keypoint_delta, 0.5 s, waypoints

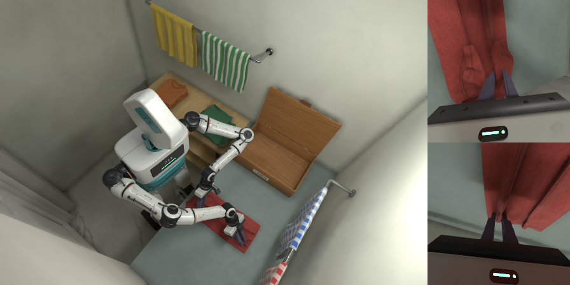R 225 1472 246, 37 82 -44, 59 16 79, 18. L -11 1469 434, -15 89 -43, -54 -44 -72, 23. Base. Camera 2303, 4 86 51, 100 -5 0

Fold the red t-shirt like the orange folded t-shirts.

R500500500499499497507500508 L498499500502501500508502507 B500500500
